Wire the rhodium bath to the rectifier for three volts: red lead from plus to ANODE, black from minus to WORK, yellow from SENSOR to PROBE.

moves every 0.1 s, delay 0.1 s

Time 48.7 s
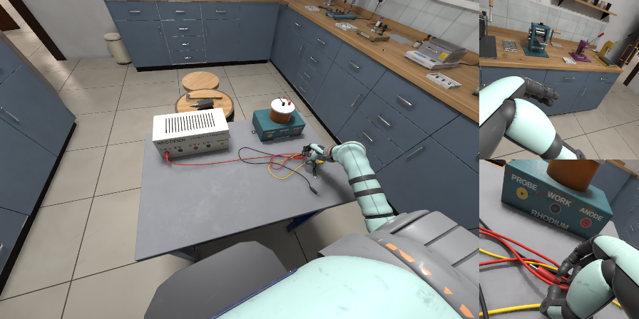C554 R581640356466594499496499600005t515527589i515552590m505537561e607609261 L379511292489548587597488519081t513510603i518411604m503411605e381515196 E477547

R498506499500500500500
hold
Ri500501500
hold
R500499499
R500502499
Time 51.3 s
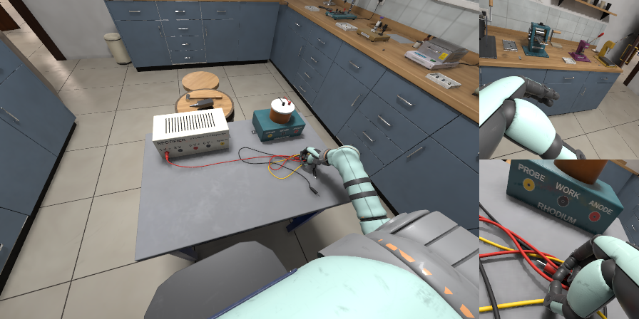C554 R580644355466594499496499600000t514532590i516543592m505537560e605611260 L379511292489548587597488519081t513510603i518411604m503411605e381515196 E477547

R506483491t503519487e506496495
R508479491m500500497
R509475494t503520487
R511471500m500500497
R512469503
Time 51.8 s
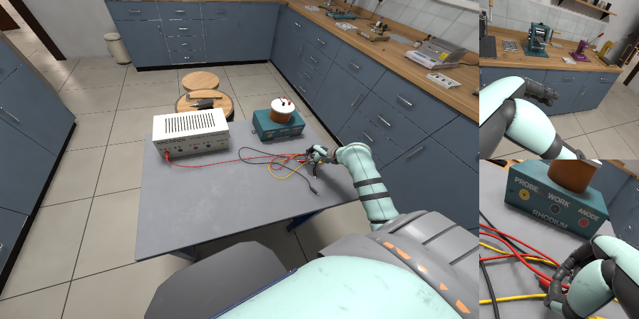C554 R583635352466594499496499600000t515532591i516542592m505537557e609607257 L379511292489548587598488519081t513510603i518411604m503411605e381515196 E477547

R513469505i505482484m500500498
R511472510t504520486m500501498e511487515
R507478518e505490522
R503486524e500493527
R499493528
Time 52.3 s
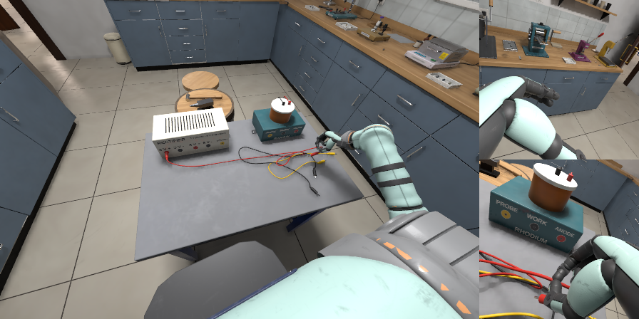C554 R589620357466594499496499600000t515533591i516542592m505537553e616599265 L379511292489548587598488519081t513510603i518411604m503411605e381515196 E477547

R498497529
R498497529
R498498526
R498498522
R498498515
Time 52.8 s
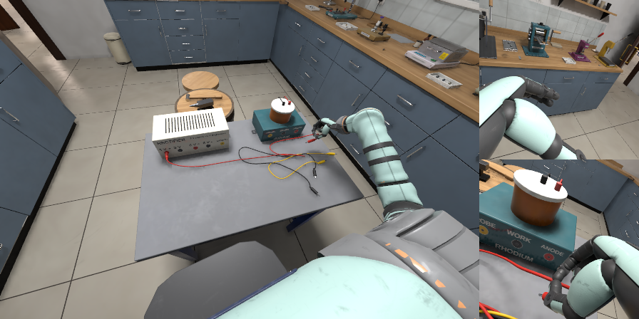C554 R588619373466594499495500600000t514532591i516542592m505538553e613596280 L379511292489548587598488519081t513510603i518411604m503411605e381515196 E477547

R499498506
R500498501
hold
hold
hold
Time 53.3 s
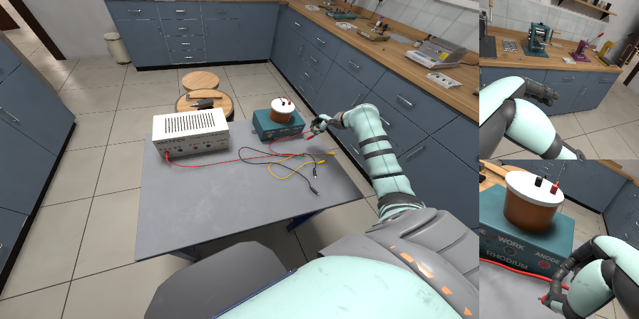C554 R588619377466594499496499600000t514532591i516542592m505538553e612596284 L379511292489548587598488519081t513510603i518411604m503411605e381515196 E477547

hold
hold
hold
hold
hold
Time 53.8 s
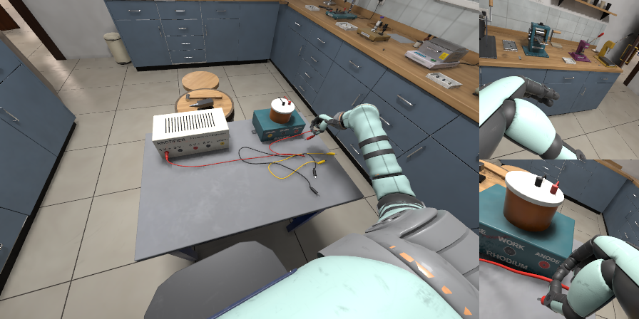C554 R588619377466594499496499600000t514532591i516542592m505538553e612596284 L379511292489548587598488519081t513510603i518411604m503411605e381515196 E477547

hold
hold
hold
hold
hold
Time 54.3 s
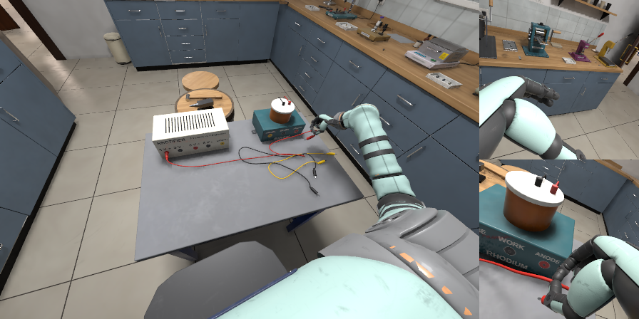C554 R588619377466594499496499600000t514532591i516542592m505538553e612596284 L379511292489548587598488519081t513510603i518411604m503411605e381515196 E477547

hold
R503502506
R506507513
R508510515
R508511515
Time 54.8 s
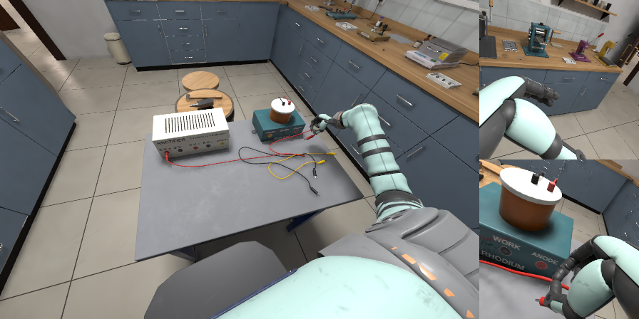C554 R589621380466594499496499600000t514532591i516542592m505538553e610596286 L379511292489548587598488519081t513510603i518411604m503411605e381515196 E477547

R505513510
R502514503
R501513497
R502511493
R503509488e499508490
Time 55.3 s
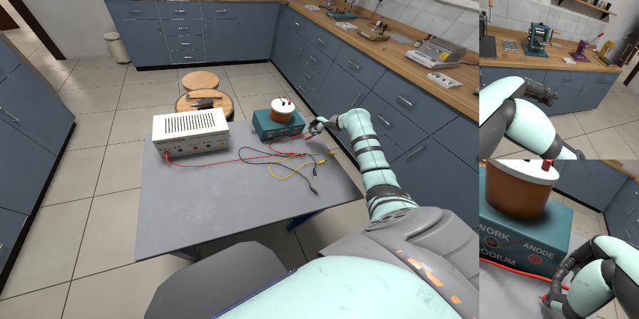C554 R591629385466594499496499600000t514532591i516542592m505538553e607597289 L379511292489548587598488519081t513510603i518411604m503411605e381515195 E477547

R504507483e502509485
R505507481e504507483
R505509481e503506483
R505510481e502506483
R504512482
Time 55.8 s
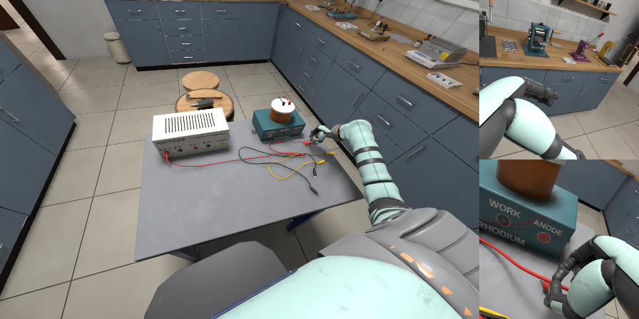C554 R594634376466594499496499600000t514532591i516542592m505538553e608601281 L379511292489548587598488519081t513510603i518411604m503411605e381515196 E477547

R504513484
R504513486
R503513487
R503511488
R502506492
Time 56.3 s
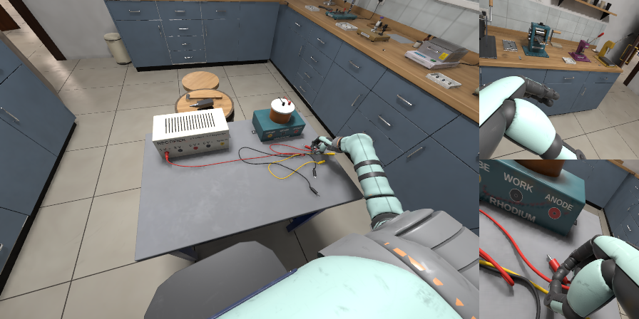C554 R596642368466594499496499600000t514532591i516542592m505538553e608605273 L379511292489548587598488519081t513510603i518411604m503411605e381515196 E477547

hold
R500499499
hold
Rt503520486
Rt502513491i503489490m500500502
Rt501500497i500503497m500497504
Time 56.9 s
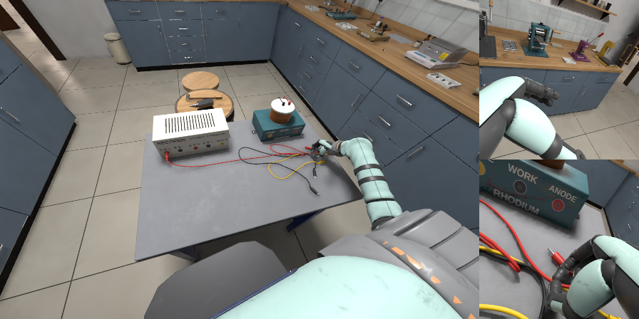C554 R596644367466594499496499600000t514532591i516542592m505538553e608605271 L379511292489548587598488519081t513510603i518411604m503411605e381515196 E477547

Rt500490500i499514500m500499508
Rt500488501i498515500
Rt500488502i498514501
Rt500495500i499506500m500501503
Ri500501500
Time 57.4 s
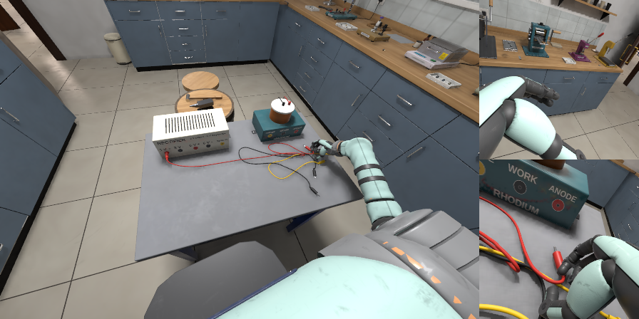C554 R596644367466594499496499600012t514522591i514557592m505536561e608605271 L379511292489548587598488519081t513510603i518411604m503411605e381515196 E477547

R500497499m500500501
R500492500500501500500
R502487501500502501500
R507487504500508504500
R513491507500515506500
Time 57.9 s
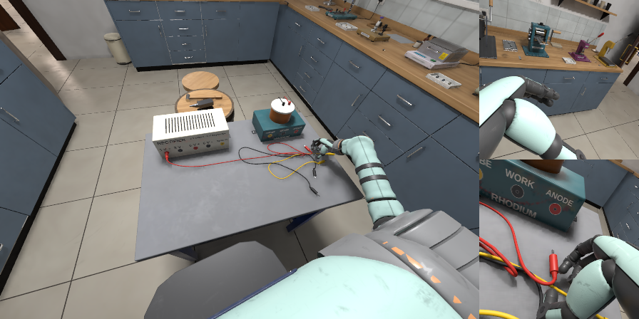C554 R597641367466594500497499600014t514521590i514558592m505537562e609605271 L379511292489548587598488519081t513510603i518411604m503411605e381515196 E477547

R516494509501518507500
R515495510501518508500
R512495508501515506500
R509497505501511504500
R505498502501506502500e495504502
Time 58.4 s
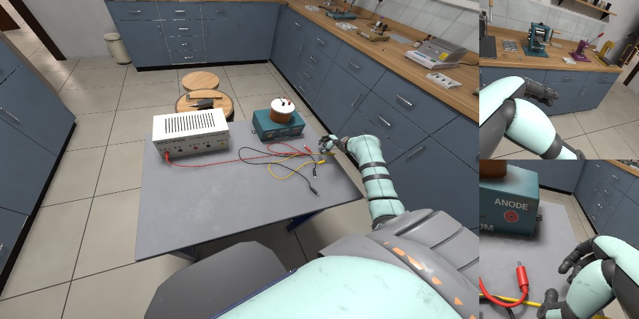C554 R604638372456589512527500596014t514521590i514558592m505537562e608605272 L379511292489548587598488519081t513510603i518411604m503411605e381515196 E477547

R501498500
hold
hold
R497499499498505498500
R494499498497511497500
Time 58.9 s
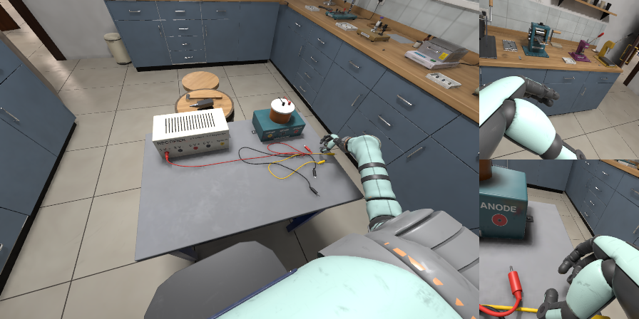C554 R605638373455588515532500595014t514521590i514558591m505537562e607606272 L379511292489548587598488519081t513510603i518411604m503411605e381515196 E477547

R491499497496518495500
R488499497495523493500
R487499497495525493500
R486499498495526493500
R486501499494527492500
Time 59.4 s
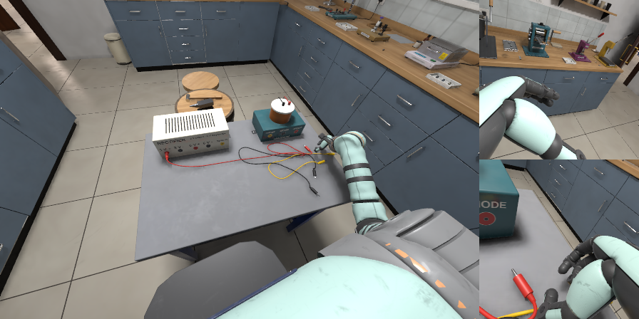C554 R600639373470593521563503578014t515521590i514558592m505537562e600612272 L379511292489548587597488519081t513510603i518411604m503411605e381515196 E477547

R486503500494526492500
R488509503496517494500
R492515506498508497500
R496515504499503499500
R499511501
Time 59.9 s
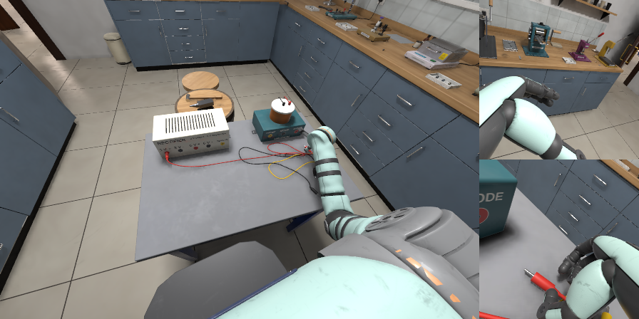C554 R595643374488597521587500550014t515521590i514558592m505537562e584617279 L379511292489549587597488519081t513510603i518411604m503411605e381515196 E477547

R500505500
hold
hold
hold
Rt500502500i500497500
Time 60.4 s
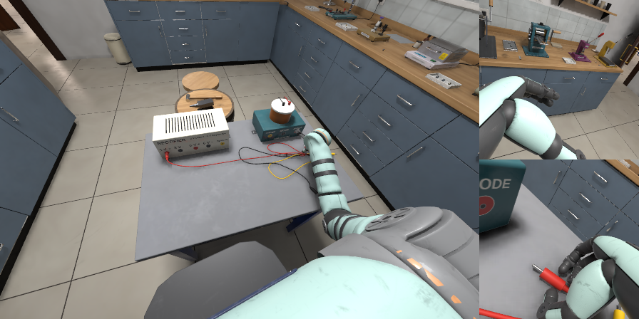C554 R594647375488597521587500549014t515521590i514558592m505537562e583617280 L379511292489548587597488519081t513510603i518411604m503411605e381515196 E477547

Rt500505500i500495500
hold
Ri501495500
Rt500502500i501495500
Ri501495500
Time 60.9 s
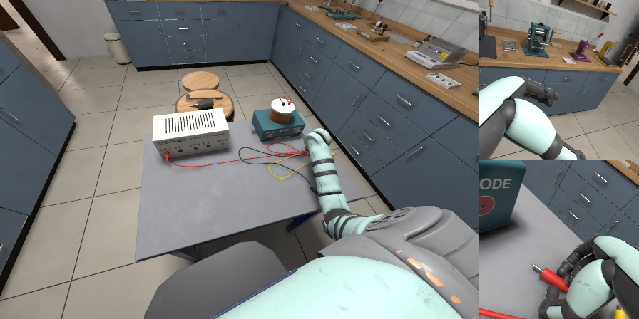C554 R594647375488597521587500549007t515525590i515553592m505537562e583617280 L379511292489548587597488519081t513510603i518411604m503411605e381515196 E477547

Rt500502500i500495500
Rt500503500i500495500
Rt500501500i499500500
Rt500505497i501494496m500500499
R500499499t502512493i503487491m500500497
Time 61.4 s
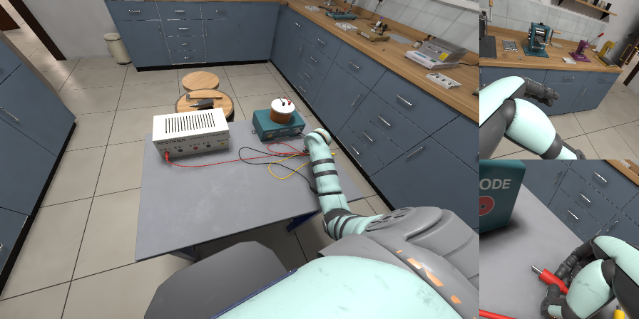C554 R594647375488597521587500549002t515527591i515548592m505537562e583617280 L379511292489548587597488519081t513510603i518411604m503411605e381515196 E477547

Rt502518489i504483487
R500497499t502517490m500500497
R500491499t502519489i504482488m500500497
R500483500t502517490i504483489
R500473500498502503500t501513493i503487492m500500497
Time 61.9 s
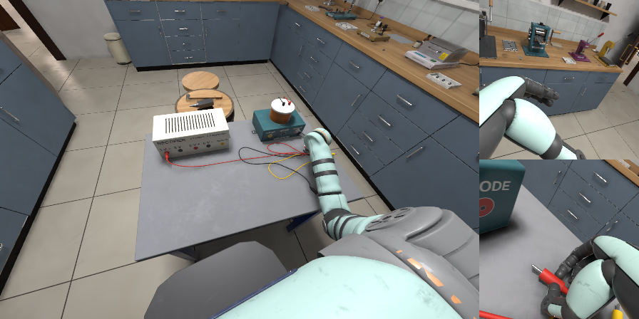C554 R594645374488597521587500549001t515528590i516547591m506537559e583617280 L379511292489548587597488519081t513510603i518411604m503411605e381515196 E477547

R500466499496504507500t500508496i502491495
R497472497493506514500t500511494i502489493m500500497
R493482496490508520500t501512493i503488492
R491492495489509523500t501514492i501486490m500500498
R491499496490509524500t502516491i502484489m500501498e476490527
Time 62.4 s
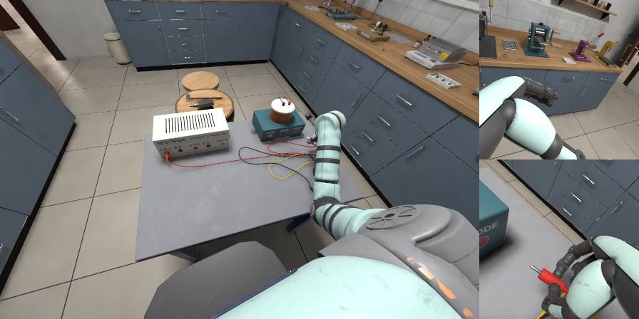C554 R592632373470594514589522541001t514528590i517547592m506537555e574615290 L379511292489548587597488519081t513510603i518411604m503411605e381515196 E477547

R491505499490509523500t503518489i504483487e482488525
R490510502491508521500t503519489i504482487e487487522
R491513508494505513500
R495514510
R498508506
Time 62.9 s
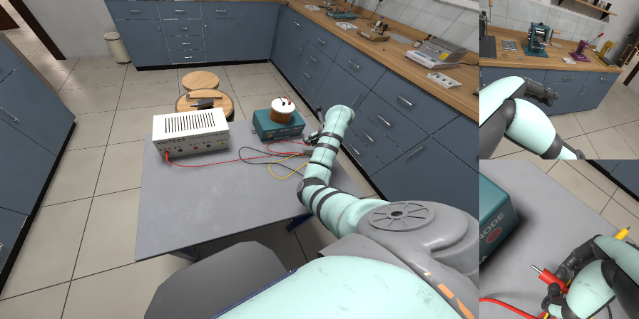C554 R586636374438578506577560521001t515528590i516546592m506538553e565609301 L379511292489548587598488519081t513510603i518411604m503411605e381515195 E477547

hold
hold
hold
hold
R499499508502500500500
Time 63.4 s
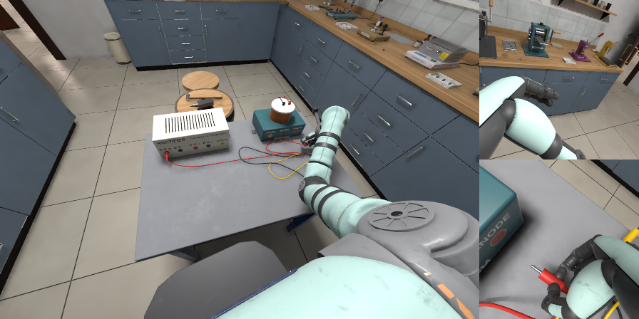C554 R585638376438578506577560521001t515528591i516546592m506538553e567609301 L379511292489548587597488519081t513510603i518411604m503411605e381515195 E477547

R498499516503500501500
R498498518503501501500
R498498517503501500500
R497498514502500500500
R497498511
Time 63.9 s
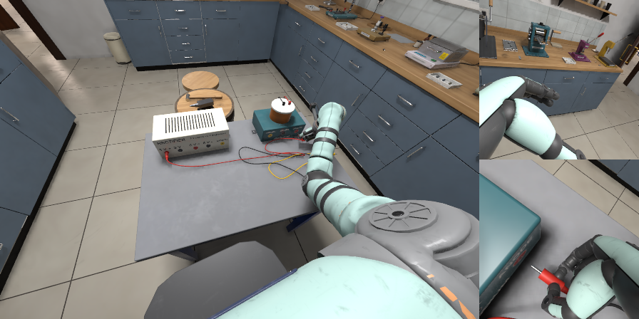C554 R584638384437577509577560523001t515528591i516546592m506538553e569606305 L379511292489548587598488519081t513510603i518411604m503411605e381515195 E477547

R498499509
R498498507500501500500
R497497506499502500500
R497498507499503500500
R497498508499502500500
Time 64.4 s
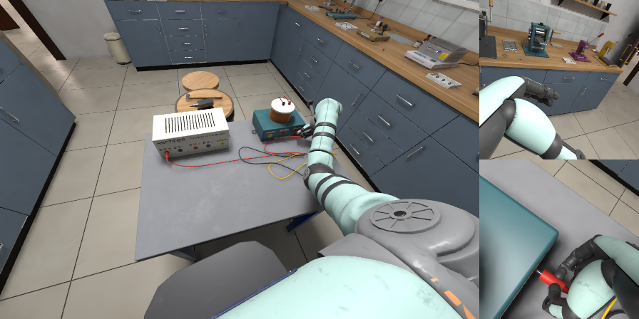C554 R582638389437577510577560521001t514528591i516546592m506538553e569602309 L379511292489548587598488519081t513510603i518411604m503411605e381515196 E477547

R497498508499502499500
R497498509
R497498510
R497499508
hold
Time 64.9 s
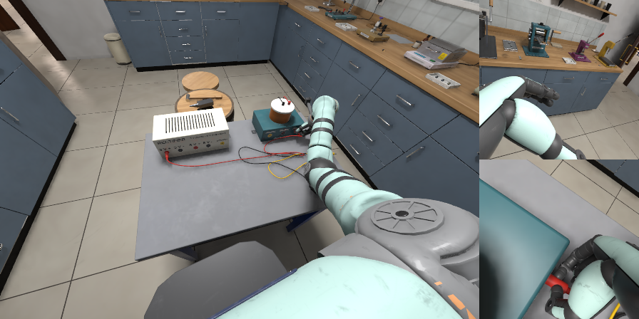C554 R581638393438578510578559518001t510529590i515547593m506538553e569599313 L379511292489548587597488519081t513510603i518411604m503411605e381515197 E477547

R498498504500500501500
hold
hold
R499499502501499501500
R500499500502497501500
